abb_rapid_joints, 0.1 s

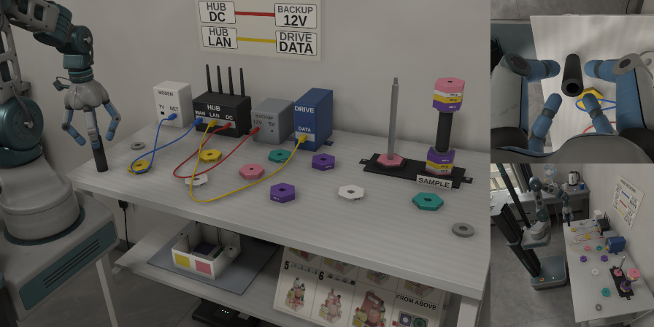R joints -64 54 -2 133 0 50 54, 393 194 900, -1 0 -100, 72 -70 0, 51, tips 0 -35 157, 35 0 158, 0 35 157, -35 0 157. Torso joints 546. Base. Camera -444 -808 1442, 75 48 -47, 50 -86 -7
MoveAbsJ [-63.7,53.8,-2.4,133.0,0.2,50.0,54.0], vmax, fine, tool0;
g_MoveTo 50.6;
Set_thumb [0.0,-34.9,157.4];
Set_index [34.7,0.0,157.7];
Set_middle [0.0,34.7,157.3];
Set_ring [-35.0,0.0,157.1];
Set_torso [545.7];
Set_base [0.0,0.0,0.0];

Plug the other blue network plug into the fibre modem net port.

MoveAbsJ [-63.7,53.7,-0.9,134.3,0.0,46.9,54.0], vmax, fine, tool0;
g_MoveTo 50.9;
Set_index [35.1,0.0,157.8];
Set_middle [0.0,35.0,156.5];
Set_ring [-34.7,0.0,157.1];
